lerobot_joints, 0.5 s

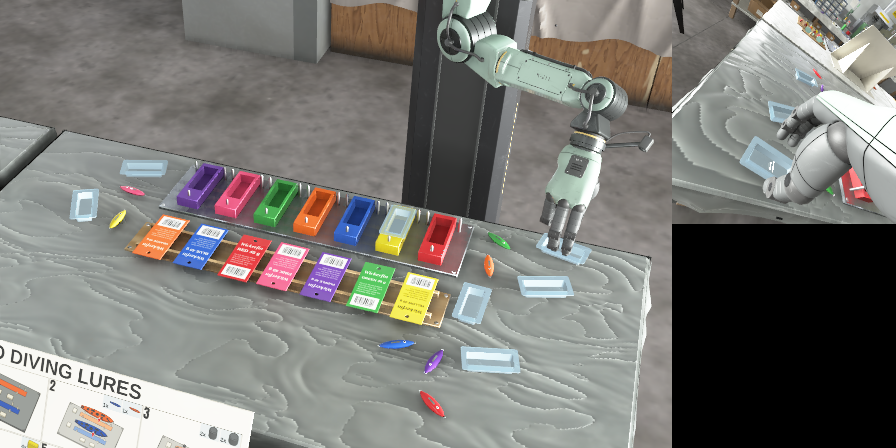R joints -62 -1 97 -37 -84 71, 386 331 50, 3 -1 -100, 99 -16 3, 59, tips 19 17 149, 31 95 150, 8 96 150, -13 49 79. Torso joints 785. Base. Camera 1788 377 1113, -74 -27 -62, -36 93 2
{"j1.pos": -62.5, "j2.pos": -0.6, "j3.pos": 97.4, "j4.pos": -36.8, "j5.pos": -84.2, "j6.pos": 71.4, "grip.pos": 52, "thumb_x.pos": 19.1, "thumb_y.pos": 16.8, "thumb_z.pos": 148.8, "index_x.pos": 30.8, "index_y.pos": 95.1, "index_z.pos": 150.3, "middle_x.pos": 8.1, "middle_y.pos": 95.6, "middle_z.pos": 149.6, "ring_x.pos": -13.1, "ring_y.pos": 48.8, "ring_z.pos": 79.4, "t1.pos": 785.4, "forward.pos": 0.0, "left.pos": 0.0, "turn_left.pos": 0.0}

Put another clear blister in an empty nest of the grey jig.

{"j1.pos": -62.2, "j2.pos": -0.5, "j3.pos": 93.9, "j4.pos": -37.1, "j5.pos": -81.7, "j6.pos": 73.6, "grip.pos": 52, "thumb_x.pos": 19.1, "thumb_y.pos": 16.8, "thumb_z.pos": 148.8, "index_x.pos": 30.8, "index_y.pos": 95.3, "index_z.pos": 150.4, "middle_x.pos": 8.0, "middle_y.pos": 95.3, "middle_z.pos": 149.6, "ring_x.pos": -13.1, "ring_y.pos": 48.8, "ring_z.pos": 79.5, "t1.pos": 785.4, "forward.pos": 0.0, "left.pos": 0.0, "turn_left.pos": 0.0}
